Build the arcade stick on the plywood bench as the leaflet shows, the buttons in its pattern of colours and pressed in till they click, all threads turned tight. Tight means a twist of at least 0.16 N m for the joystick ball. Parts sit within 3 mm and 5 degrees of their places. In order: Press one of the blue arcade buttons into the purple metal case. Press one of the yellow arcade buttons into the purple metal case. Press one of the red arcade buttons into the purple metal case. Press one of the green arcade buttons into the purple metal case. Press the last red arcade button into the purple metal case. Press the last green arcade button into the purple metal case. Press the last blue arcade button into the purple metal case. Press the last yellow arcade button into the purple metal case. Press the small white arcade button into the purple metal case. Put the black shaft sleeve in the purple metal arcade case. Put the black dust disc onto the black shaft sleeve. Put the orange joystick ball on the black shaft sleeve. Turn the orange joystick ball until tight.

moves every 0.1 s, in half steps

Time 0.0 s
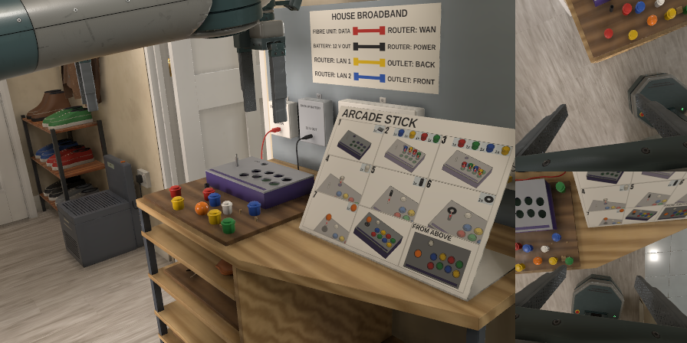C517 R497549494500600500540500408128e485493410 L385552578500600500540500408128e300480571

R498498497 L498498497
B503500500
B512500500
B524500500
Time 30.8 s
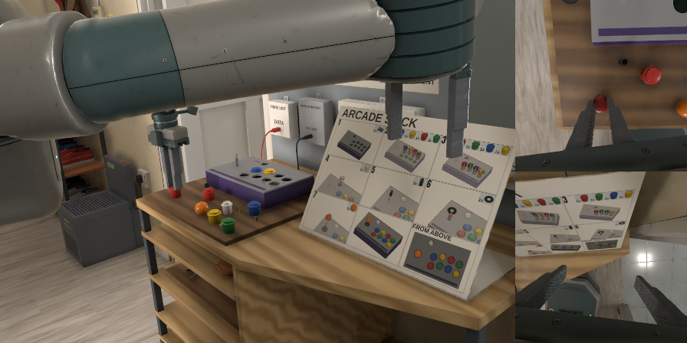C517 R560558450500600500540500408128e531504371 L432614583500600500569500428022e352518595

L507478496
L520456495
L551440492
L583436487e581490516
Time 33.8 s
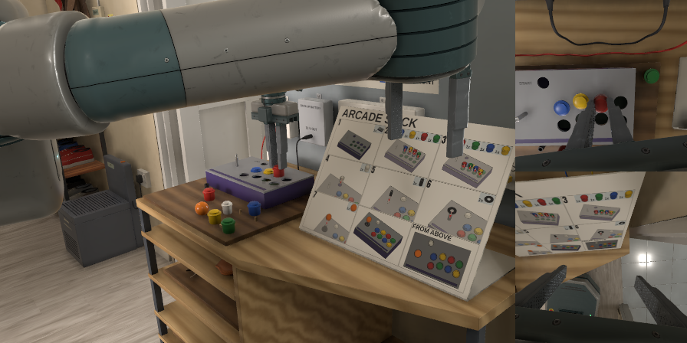C517 R560558450500600500540500408128e531504371 L504602575500600500569500428022e421519588

L499538498e510520494
L499538498e512522493
L499530498e510516494
L499524498
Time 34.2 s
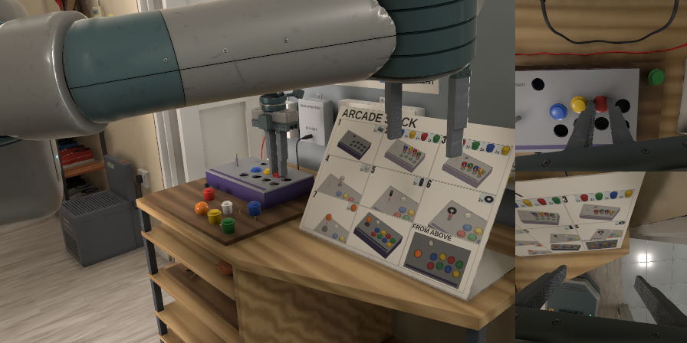C517 R560558450500600500540500408128e531504371 L504607575500600500569500428022e421521588

L499516498
L499500498
L499492498
hold
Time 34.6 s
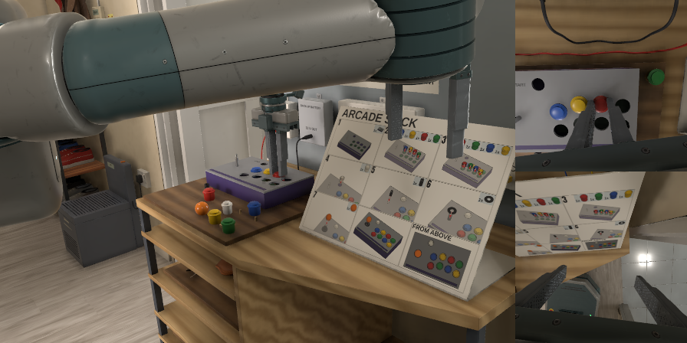C517 R560559450500600500540500408128e531504371 L504607575500600500569500428022e422521588

hold
L499490498
hold
hold
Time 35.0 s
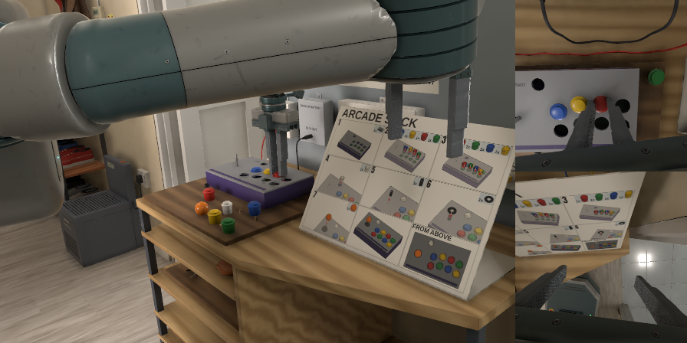C517 R560558450500600500540500408128e531504371 L504607575500600500569500428022e421521588

L499492498500500500510
L499492498500500500507
L499492498
hold
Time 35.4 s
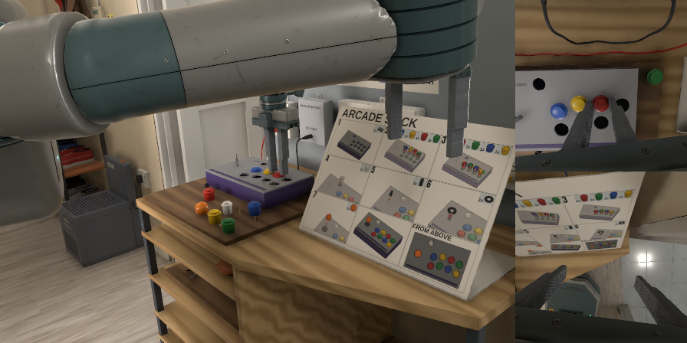C517 R560558450500600500540500408128e531504371 L504606575500600500569500428029e421520588

L499496498
L508482493
L521464484
L552456466
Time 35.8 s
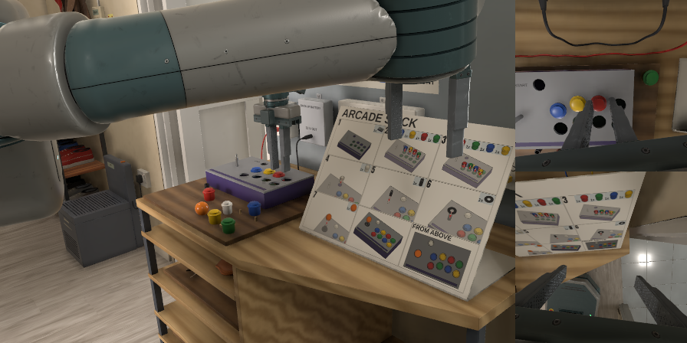C517 R560558450500600500540500408128e531504371 L506602574500600500569500428029e422520587

L580460447
L600478433e605496437
L605496430e610504427
L591520441e600516429
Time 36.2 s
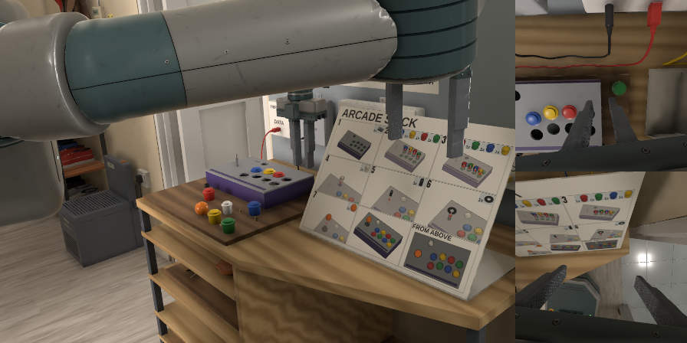C517 R560558450500600500540500408128e531504371 L523599564499600500569500428029e437518579

L570538453
L541546472
L519542485
L506526494
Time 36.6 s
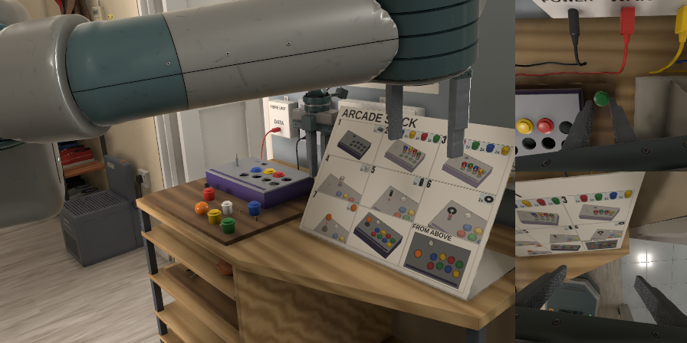C517 R560558450500600500540500408128e531504371 L530607559499600500569500428029e447522571

hold
hold
hold
hold
hold
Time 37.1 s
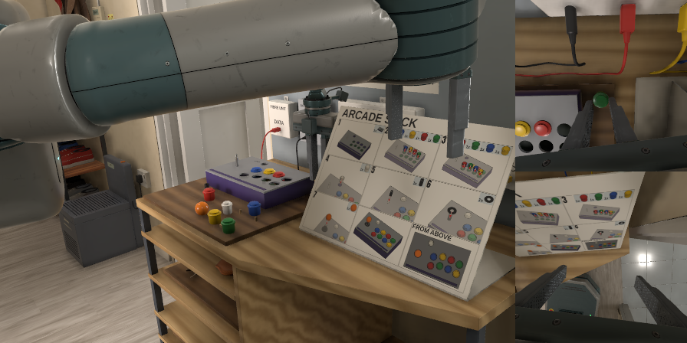C517 R560558450500600500540500408128e531504371 L530608559500600500569500428029e447524571

L498520501
L498538501
L497540499
L497526499
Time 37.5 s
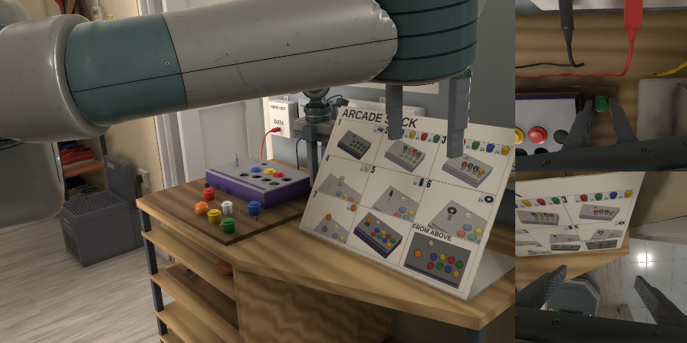C517 R560558450500600500540500408128e531504371 L530613559500600500569500428029e447526570

hold
hold
L499502498500500500470
hold
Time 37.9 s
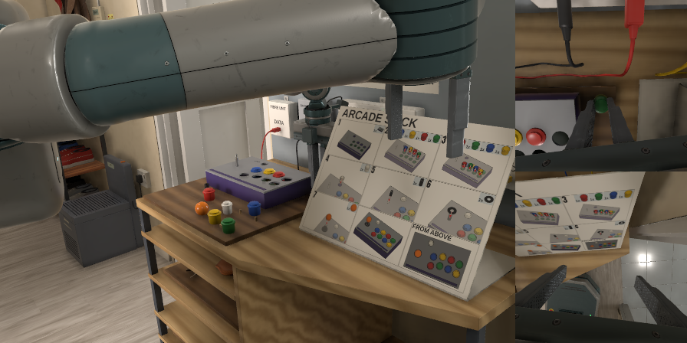C517 R560558450500600500540500408128e531504371 L530614559500600500569500428023e447527570

L497502499
hold
L497488499
L497464499
L494432501e497462506
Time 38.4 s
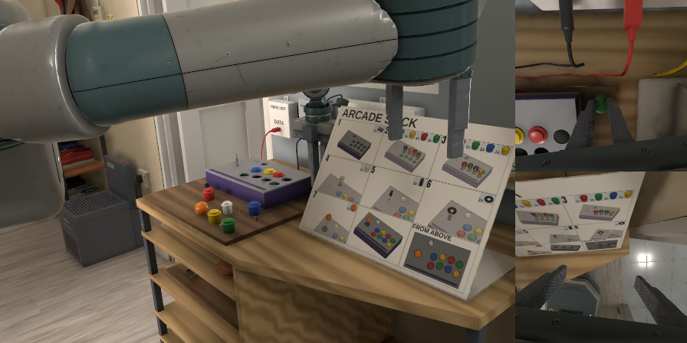C517 R560558450500600500540500408128e531504371 L530611559500600500569500428023e447526570

L486404504e492448514
L462406510e467448531
L429430520e438462549
L406460529
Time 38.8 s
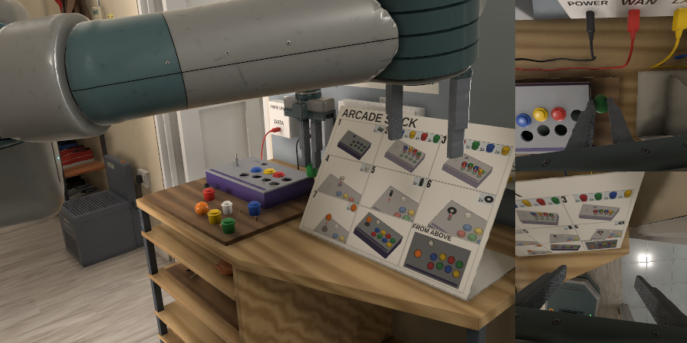C517 R560558450500600500540500408128e531504371 L523597561500600501569500428023e441518576

L402484531
L417500527498500501500
L439510519
L464512509
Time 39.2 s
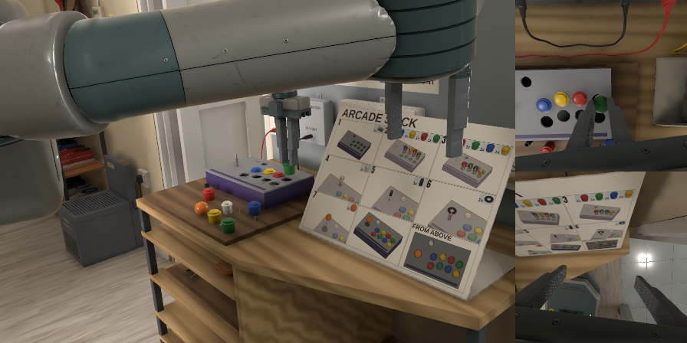C517 R560558450500600500540500408128e531504371 L510597566500600500569500428023e428517585

L480506502
hold
hold
hold
L499498498
